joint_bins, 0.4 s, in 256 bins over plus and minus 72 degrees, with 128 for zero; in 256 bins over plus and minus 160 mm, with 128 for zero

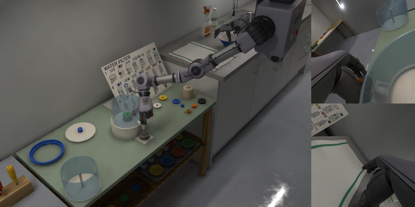R joints -5 15 133 0 -80 0, 443 -351 315, 20 -25 -95, 98 7 18, 96, tips 15 -12 123, 26 105 124, 5 106 125, -16 106 122, -40 102 103. L joints 44 17 26 -21 -88 118, 504 558 142, 0 0 -100, 62 -79 0, 39, tips 15 -20 124, 23 -74 125, 5 -74 126, -11 -40 65, -27 -38 59. Torso joints 561. Base. Camera -386 1679 1245, 48 -67 -57, -82 -56 -3

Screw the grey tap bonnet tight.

128 128 128 128 128 128 255 128 128 128 128 128 128 128 128 128 128 128 128 128 128 128 125 128 133 128 127 125 74 128 121 127 128 133 128 128 133 127 128 128 129 128 128 128 128 128 128 128
